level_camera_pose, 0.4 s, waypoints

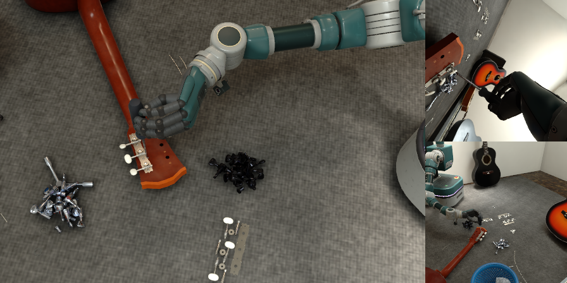R -64 822 466, -95 17 -26, 25 -9 -96, 18, tips 16 29 124, 21 63 125, 4 61 125, -13 60 121, -27 57 109. Camera 1004, 7 88 46, 100 -8 0
R484706367405517474525491404018t500500500i500500500m500500500r500500500l500500500

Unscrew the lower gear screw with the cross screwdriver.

R484706366402519490509493401003t499541480i499478491m500487494r501494498
